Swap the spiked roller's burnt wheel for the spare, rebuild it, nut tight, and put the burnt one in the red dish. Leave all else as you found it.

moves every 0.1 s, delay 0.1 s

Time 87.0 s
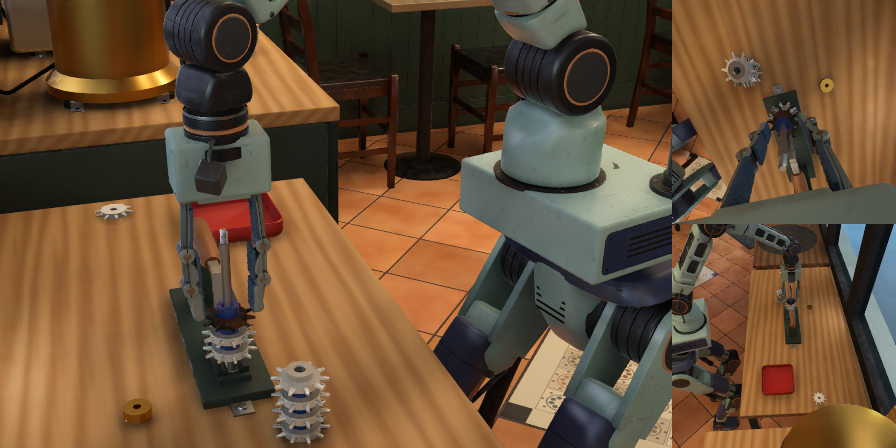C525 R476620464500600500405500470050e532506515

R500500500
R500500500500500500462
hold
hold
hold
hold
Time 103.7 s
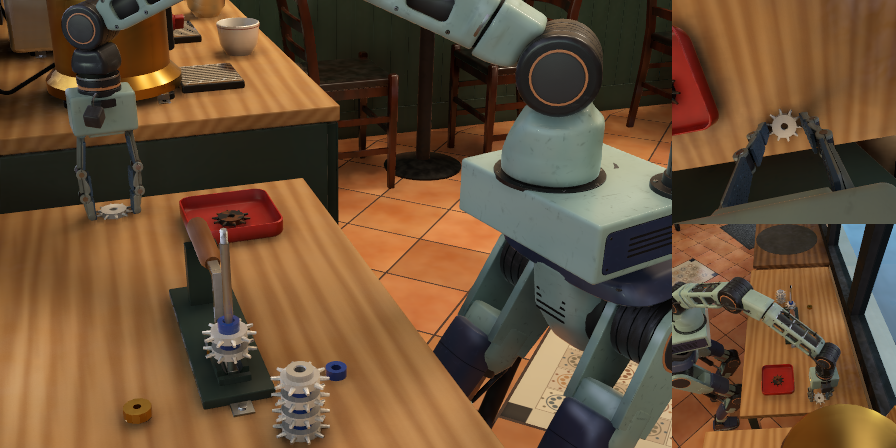C525 R417643580500600500407500463056e497544561

hold
R500494499
R502486496
R507476486
R513471474500501500500e513468481
R518470464
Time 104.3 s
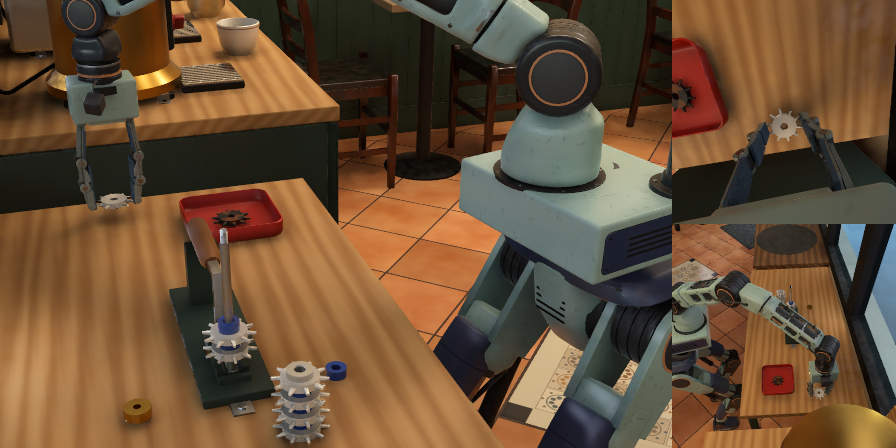C525 R419636576499600500407499463056e499539559

R520472459
R521475459500501499500
R522476458
R522477456
R522478456500501499500
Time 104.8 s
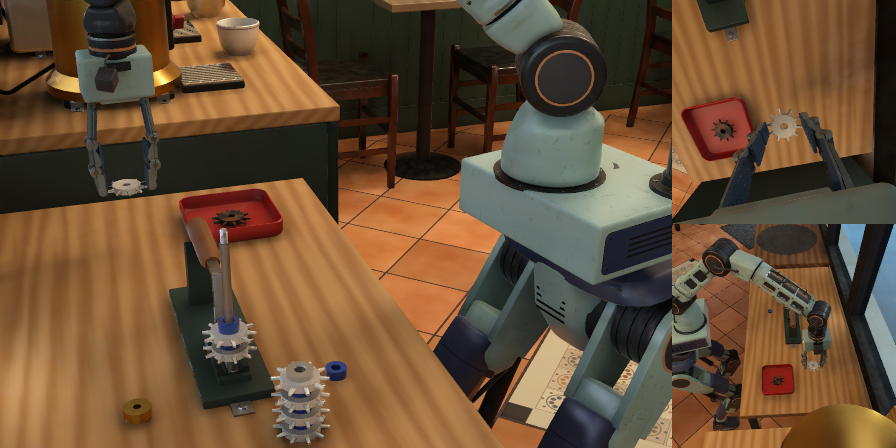C525 R431621554499600500406499465056e511519547

R522480456
R522480456
R522480455
R522481455500501499500
R523482455
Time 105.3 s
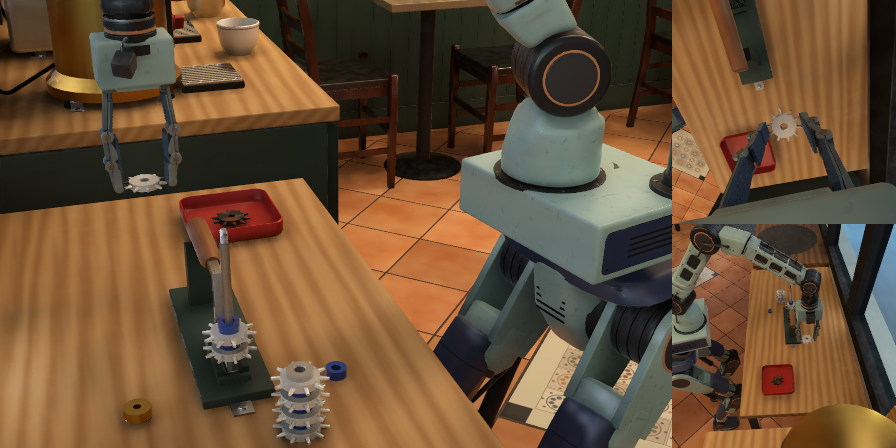C525 R443610529499600500406499466056e523508537

R522482455
R522482454499501500500
R523483454
R523483454500501499500
R523484454
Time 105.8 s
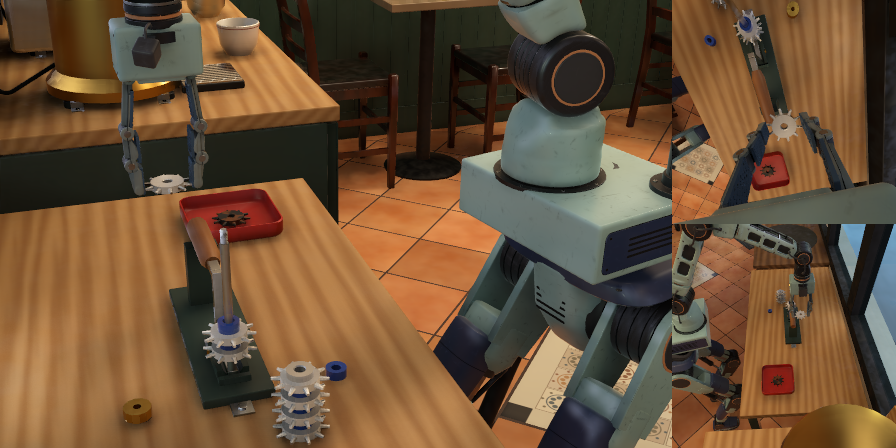C525 R455601504499600500405499468056e533502529

R523485453
R523486453499501500500
R523487453
R523488454
R522491456
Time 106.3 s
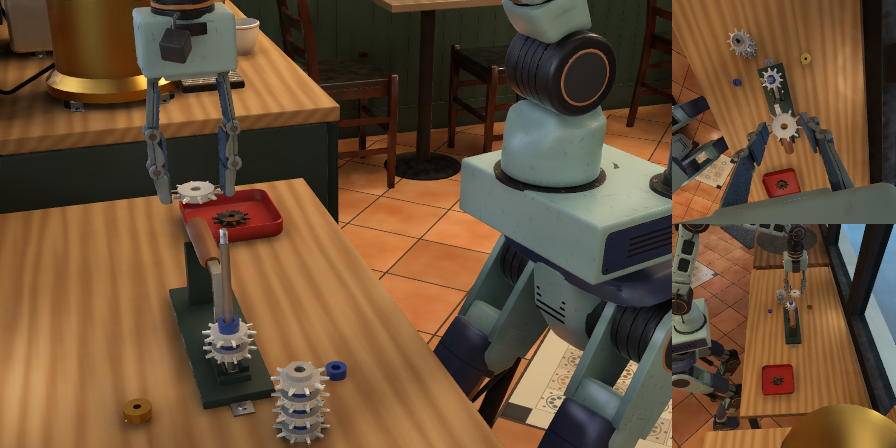C525 R468593479500600500405500469056e540499523

R520496461500501500500
R513503474
R507509487
R502509496
R500505499
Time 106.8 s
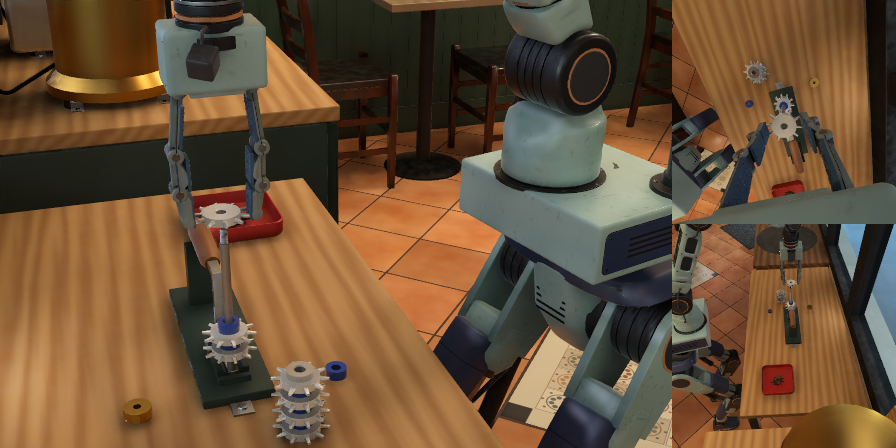C525 R476593464500600500405500470056e541500517

R500502500
hold
hold
hold
R499503500
R499507500
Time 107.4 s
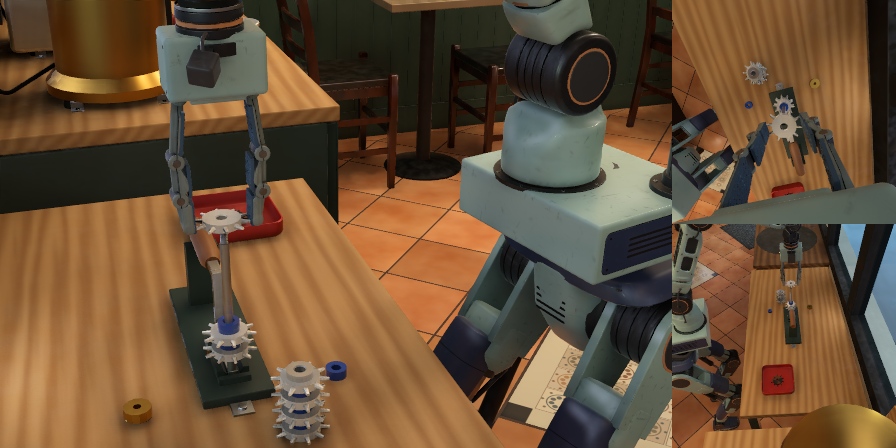C525 R476594464500600500405500470056e541500517

R500510500
R500510500
R500511500
R500508500
R500504500
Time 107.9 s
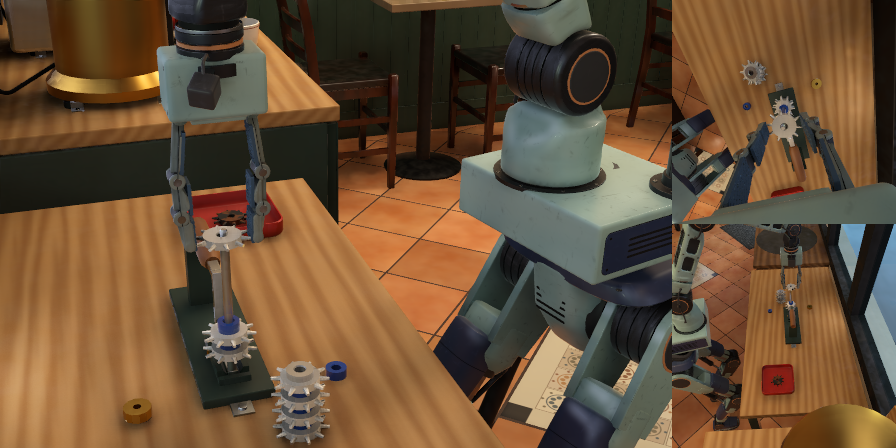C525 R476600464500600500405500470056e540501516

R500503500
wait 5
R499502500
R499502499
R500502499
hold
R501502500
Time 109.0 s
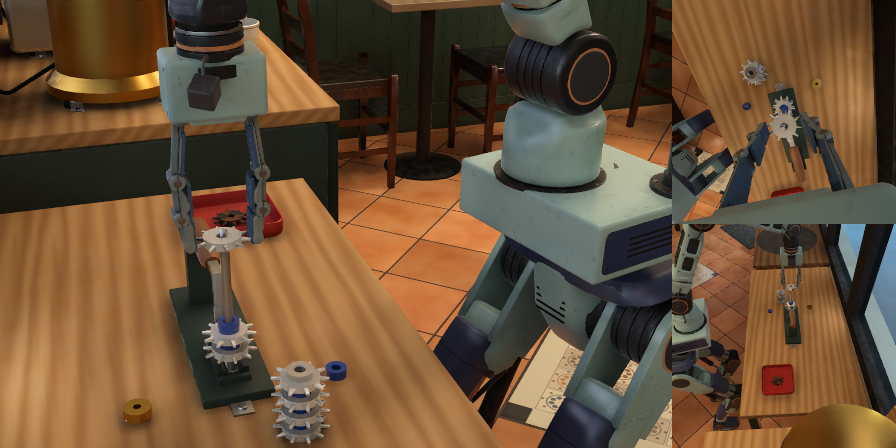C525 R476600464500600500405500470056e540501516

R501502501
R500502501
hold
R499502501
R499502500
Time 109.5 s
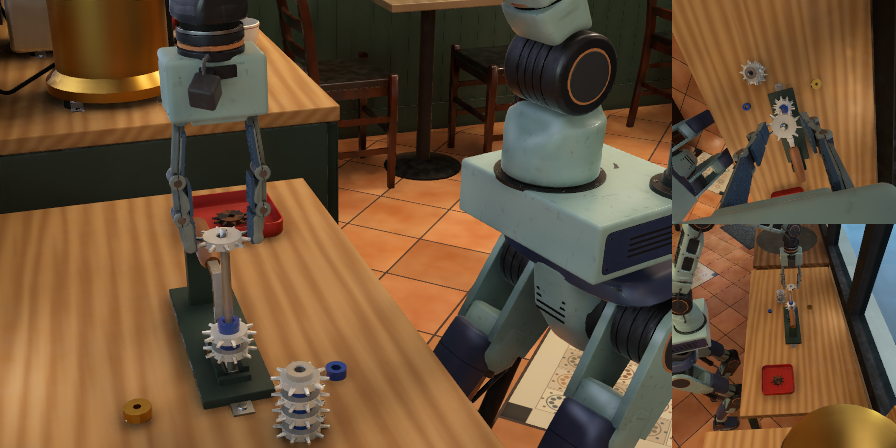C525 R476600464500600500405500470056e540501516

hold
hold
R500503500
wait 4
R499502500
R499502499
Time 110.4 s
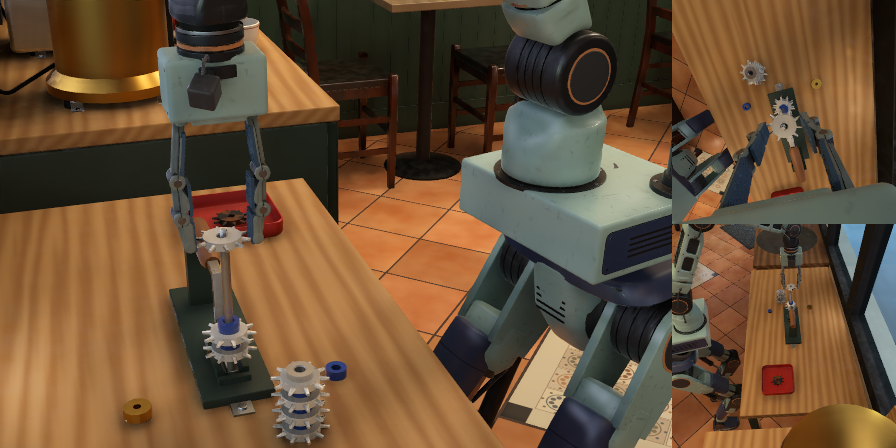C525 R476600464500600500405500470056e540501516

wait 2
R500502499
R501501499
hold
R502501500
R501501501
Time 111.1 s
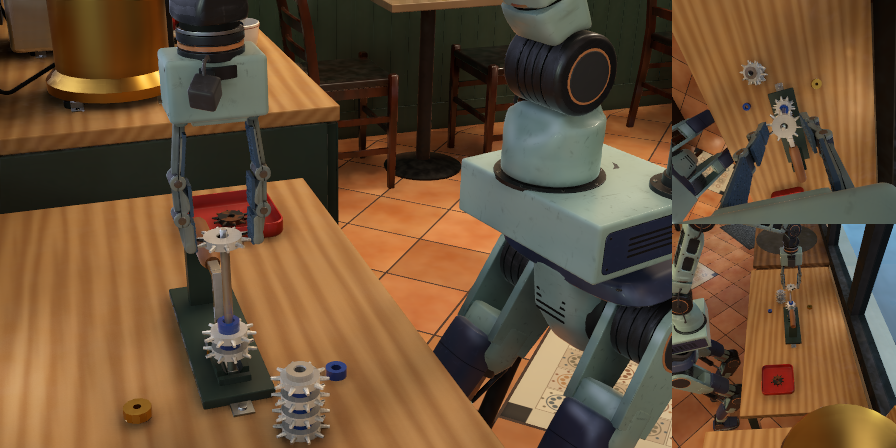C525 R476600464500600500405500470056e540501516

hold
R499500502
hold
R498500501
hold
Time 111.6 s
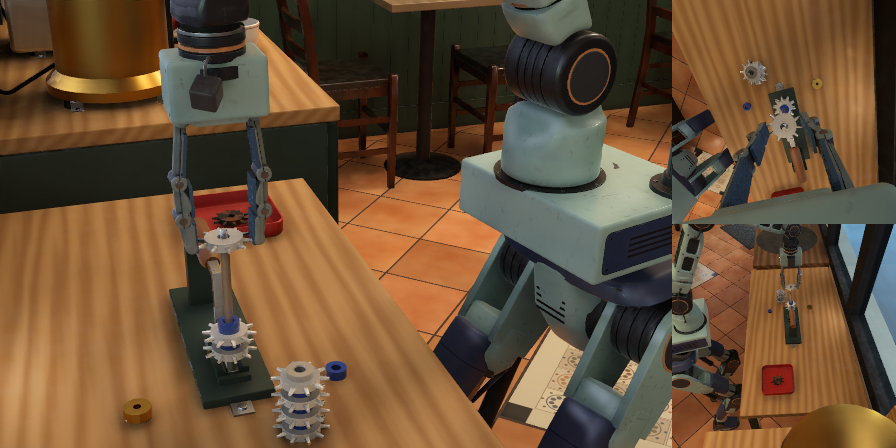C525 R476600464500600500405500470056e540501516

R497500500
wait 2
R498500499
hold
R498501500
R499501500
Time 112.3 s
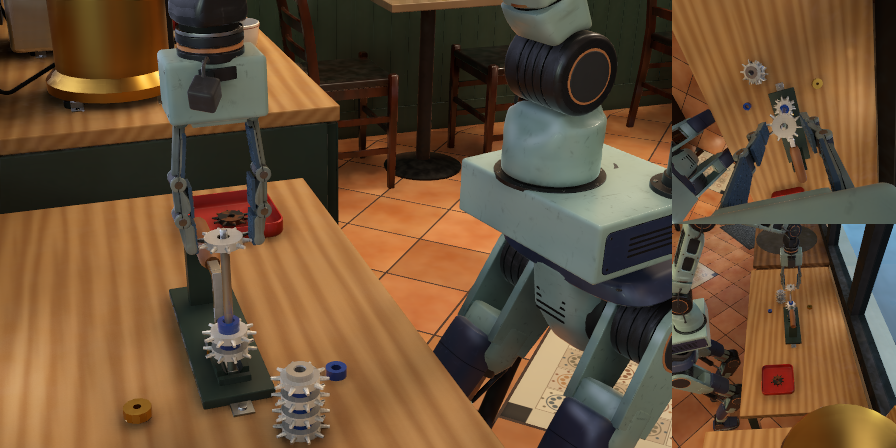C525 R476600464500600500405500470056e539501516

R499501500
hold
hold
R499505500
R499512500
R499522500
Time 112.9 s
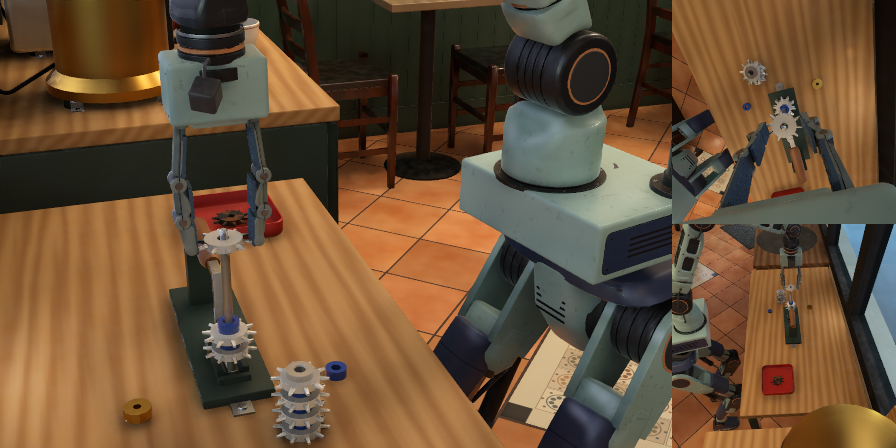C525 R476601464500600500405500470056e539501516

R499530500
R499536500
R499536500
R500529500
R500519501
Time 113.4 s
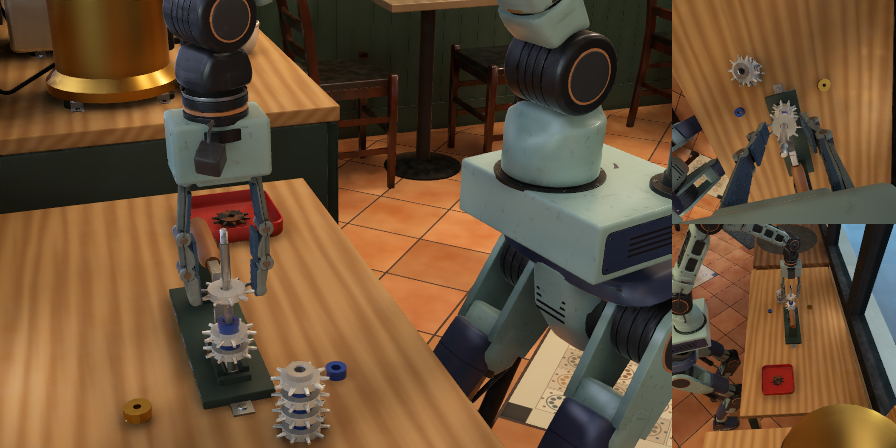C525 R476617464499600500405500470056e535505513

R500511501
R500507500
hold
hold
R500501500500500500514
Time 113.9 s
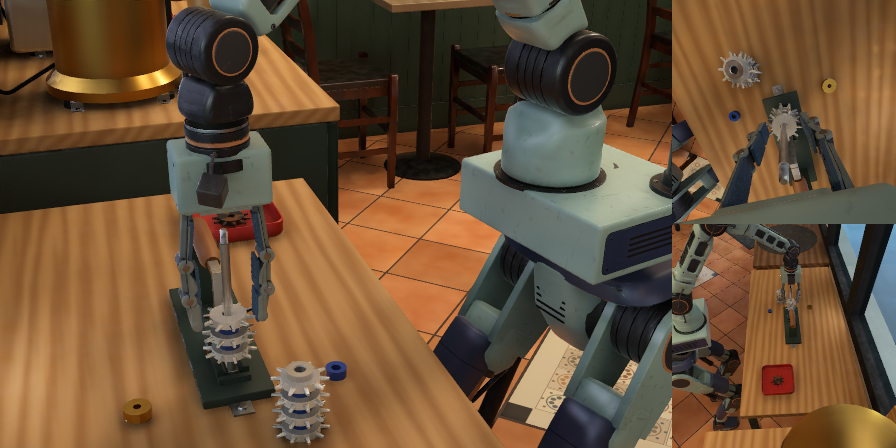C525 R476623464500600500405500470056e532507512

hold
hold
hold
R500498500
R500492500
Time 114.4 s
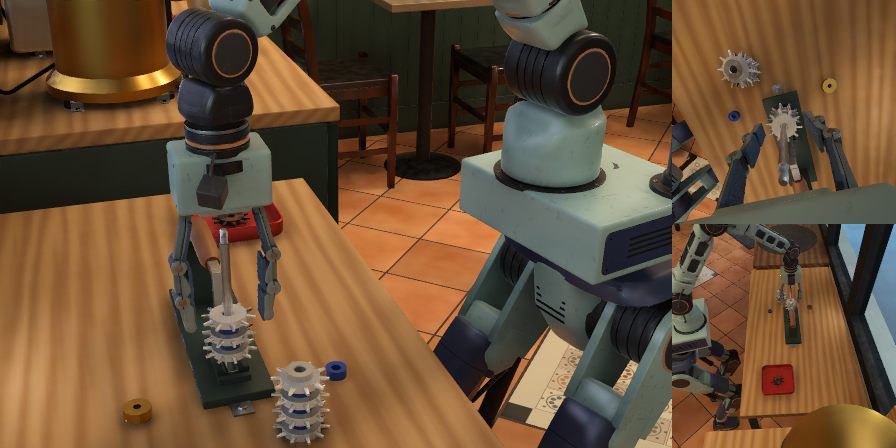C525 R476623464500600500405500470070e532507512

R500482500500500500480
R500468500
R501455500
R504448500
R508447501
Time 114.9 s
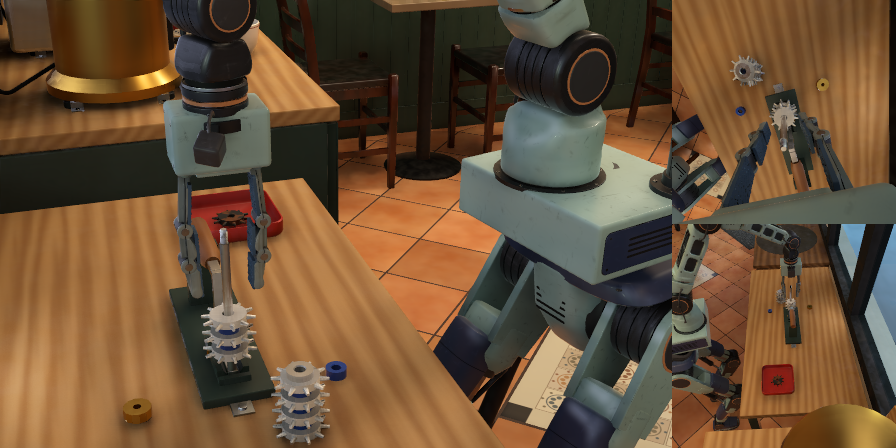C525 R476610464499600500405499470050e537503515

R514451502
R520458502
R527477503
R531498504
R532520505
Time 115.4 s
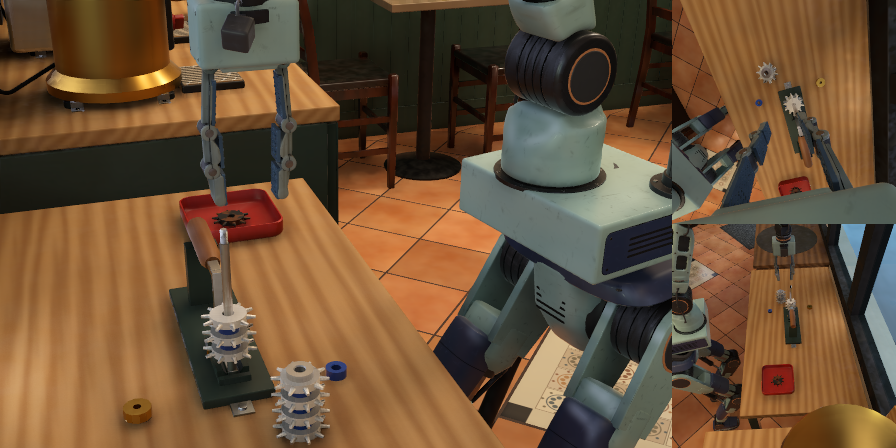C525 R485587465499600500405499470050e549496521

R530537504
R526547504
R520550503
R516552502
R513552501
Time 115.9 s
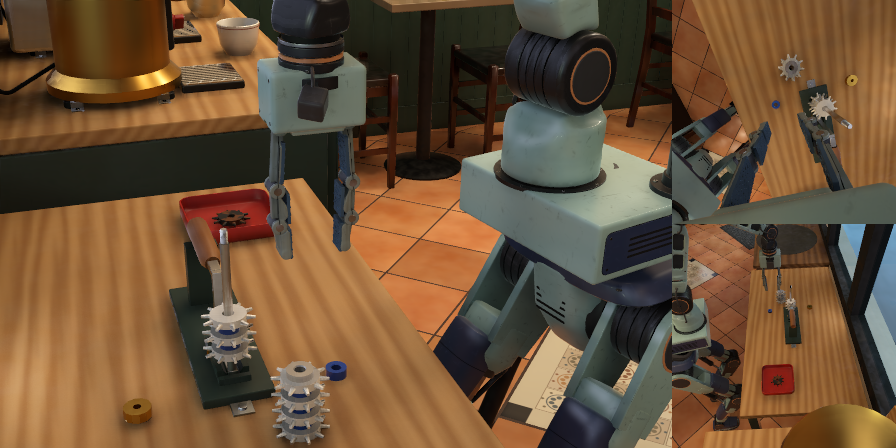C525 R500606468499600500405499470050e554494522

R510552501
R506551502
R503541501
R502529501
R501515500
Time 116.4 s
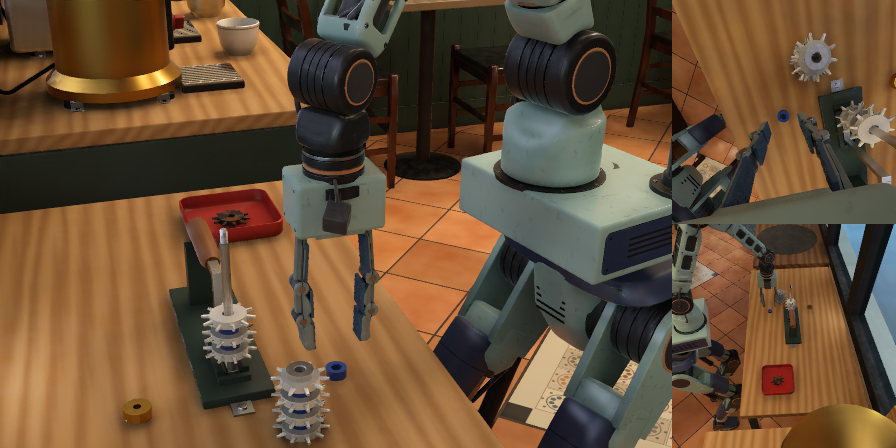C525 R504634468500600500405500470050e544500514

R500507500e499503495
Re501501497
hold
hold
R500500500
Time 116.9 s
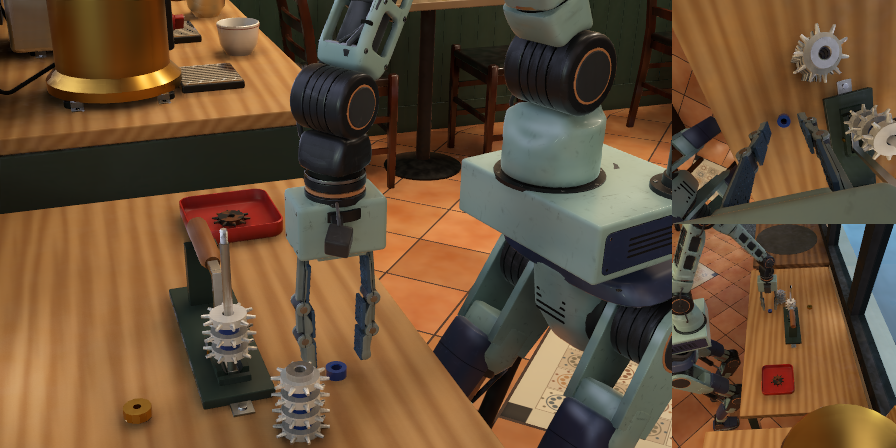C525 R504638468500600500405500470050e542502511

R500501500
R500504500
R500507500
R500510500
R500511501
R500508501
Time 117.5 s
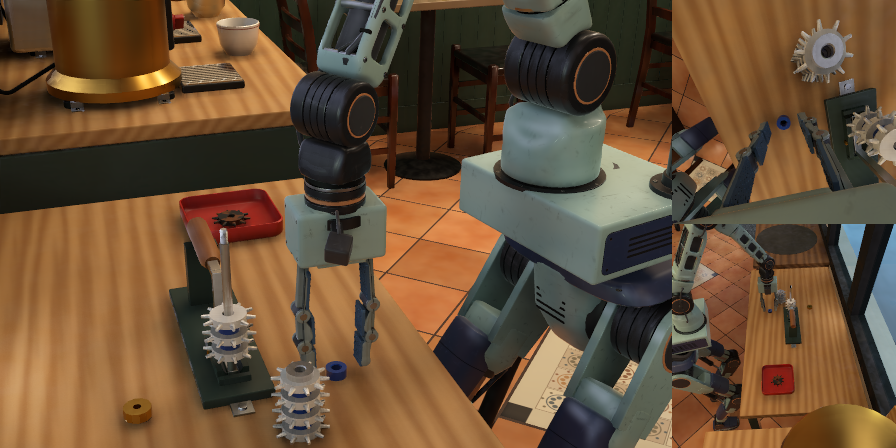C525 R504641468500600500405500470050e541503510

R500504500
hold
hold
R500500500500500500462
hold
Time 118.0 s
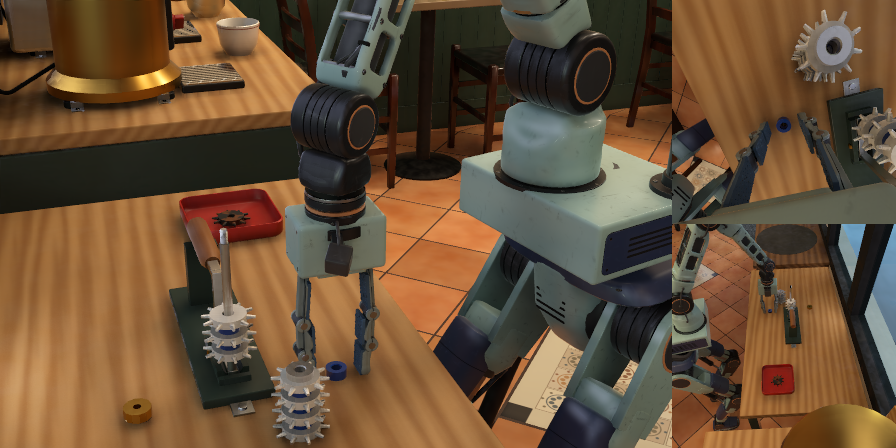C525 R504643468500600500405500470050e539504509

hold
hold
hold
hold
hold
